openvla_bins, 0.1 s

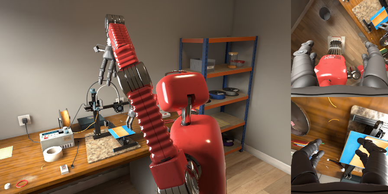R -77 209 1532, 5 88 47, -72 36 -59, 91, tips 18 -54 147, 18 54 147, -18 53 147, -18 -53 147. L -153 -83 925, -10 94 33, 28 -29 92, 126, tips 18 74 147, 18 -74 147, -18 -74 147, -18 74 147. Camera 794, -3 -95 -30

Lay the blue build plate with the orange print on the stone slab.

114 130 118 122 138 135 225 128 125 128 128 131 128 128 131 128 128 125 128 128 128 128 128 128 128 255 128 128 128 128 128 128 128 128 128 128 128 128
